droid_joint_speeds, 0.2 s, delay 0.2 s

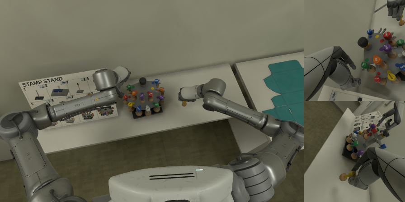R joints 16 60 -37 122 58 -51 -26, 540 -273 109, 23 -8 -97, 34 94 0, 6, tips 16 33 134, 17 65 135, 7 47 75, -11 43 67. L joints 66 43 -77 110 41 -57 38, 658 34 216, 16 14 -98, -65 76 0, 17, tips 15 -28 134, 17 -75 136, 7 -47 75, -11 -44 67. Torso joints 812. Base. Camera 81 28 1144, 43 -11 -90, -25 -97 0

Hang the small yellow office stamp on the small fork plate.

[0.47, -0.18, -0.05, 0.21, -0.02, -0.46, 0.48, 1.00, 0.000, 0.000, 0.000, 0.000, 0.000, 0.000, 0.000, 0.000, -0.006, 0.000, 0.005, -0.005, -0.32, 0.34, 0.13, 0.56, -0.05, -0.03, 0.34, 0.85, 0.000, 0.000, 0.000, 0.000, 0.000, 0.000, 0.000, 0.000, 0.000, 0.000, 0.000, 0.000, 0.000, 0.000, 0.000, 0.00]
